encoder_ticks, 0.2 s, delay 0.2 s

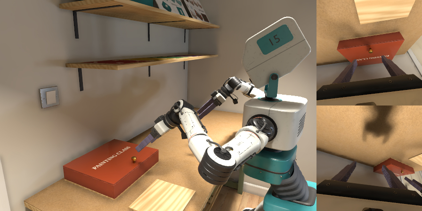R joints 98 41 -70 132 72 -82 61, 443 -44 218, 60 37 -71, -52 85 0, 100. L joints 121 92 -101 132 69 -77 51, 464 402 180, 69 11 -71, -17 99 -1, 96. Torso joints 256. Base. Camera -179 1092 596, 62 -75 -25, -77 -63 -1
3163,2511,1249,3547,2869,1112,2744,100,3422,3096,901,3554,2831,1177,2631,96,256,0,0,2048

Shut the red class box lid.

3163,2511,1249,3547,2869,1112,2744,100,3471,3025,967,3502,2987,1033,2618,99,256,0,0,2048
